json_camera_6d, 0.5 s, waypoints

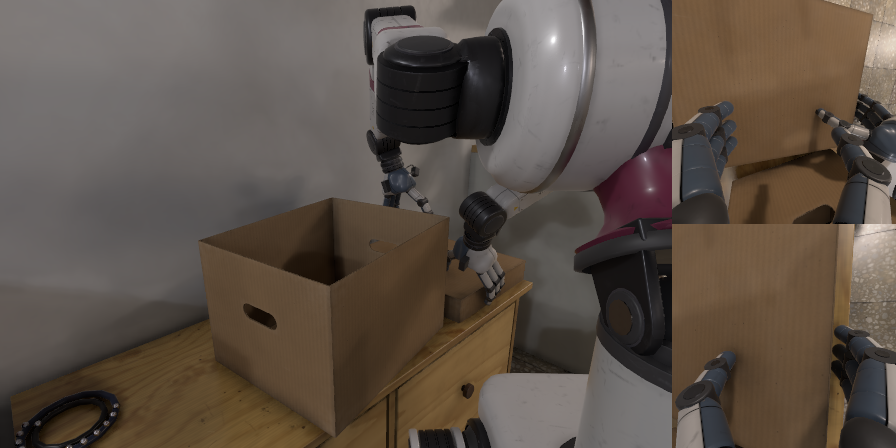R 330 138 972, 12 68 72, 73 43 -53, 113, tips 0 -67 145, 23 64 147, 0 64 147, -23 64 147. L 205 -10 1073, 35 92 18, 58 -6 -81, 112, tips 0 66 145, 23 -64 147, 0 -64 147, -23 -64 146. Camera 492, -3 -95 -31
{"right": {"position": [0.330, 0.138, 0.972], "rotation": [0.676, -0.590, 0.443, 0.727, 0.432, -0.534], "gripper": 0.113, "thumb": [0.000, -0.067, 0.145], "index": [0.023, 0.064, 0.147], "middle": [0.000, 0.064, 0.147], "ring": [-0.023, 0.064, 0.147]}, "left": {"position": [0.205, -0.010, 1.073], "rotation": [0.738, -0.383, 0.556, 0.580, -0.062, -0.812], "gripper": 0.112, "thumb": [0.000, 0.066, 0.145], "index": [0.023, -0.064, 0.147], "middle": [0.000, -0.064, 0.147], "ring": [-0.023, -0.064, 0.146]}}

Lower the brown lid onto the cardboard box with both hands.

{"right": {"position": [0.355, 0.153, 0.931], "rotation": [0.673, -0.589, 0.447, 0.729, 0.426, -0.537], "gripper": 0.111, "thumb": [0.000, -0.065, 0.145], "index": [0.023, 0.064, 0.146], "middle": [0.000, 0.064, 0.146], "ring": [-0.023, 0.064, 0.146]}, "left": {"position": [0.233, 0.004, 1.107], "rotation": [0.736, -0.386, 0.557, 0.582, -0.060, -0.811], "gripper": 0.112, "thumb": [0.000, 0.067, 0.145], "index": [0.023, -0.064, 0.147], "middle": [0.000, -0.064, 0.147], "ring": [-0.023, -0.064, 0.147]}}
